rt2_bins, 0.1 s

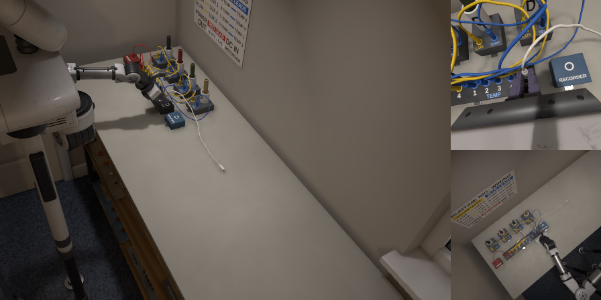R 688 308 914, 64 0 -77, 1 -100 1, 10. Base. Camera 81 -1036 2047, 42 59 -69, 86 -50 10

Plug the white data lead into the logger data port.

0 128 128 124 128 128 128 254 128 128 128
